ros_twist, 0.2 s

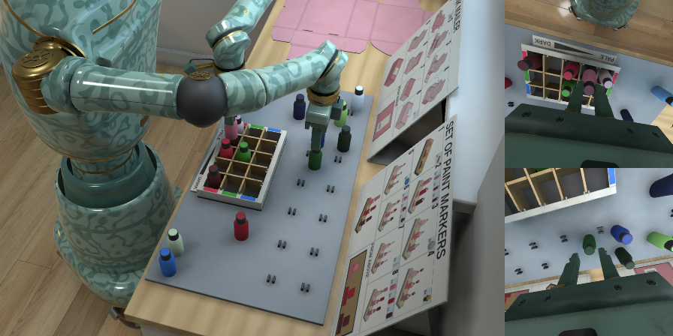R 605 -23 106, 0 0 -100, 0 100 0, 36. L 400 -24 126, 0 0 -100, 0 100 0, 20. Base. Camera 718 -927 983, -19 65 -74, 96 28 -1

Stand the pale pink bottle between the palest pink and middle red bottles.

right_twist: {linear: {x: -0.003, y: 0.005, z: -0.058}, angular: {x: 0.00, y: 0.00, z: 0.00}}
right_gripper: {position: 0.036}
left_twist: {linear: {x: 0.005, y: -0.005, z: -0.081}, angular: {x: 0.00, y: 0.00, z: 0.00}}
left_gripper: {position: 0.016}
cmd_vel: {linear: {x: 0.000, y: 0.000}, angular: {z: 0.00}}
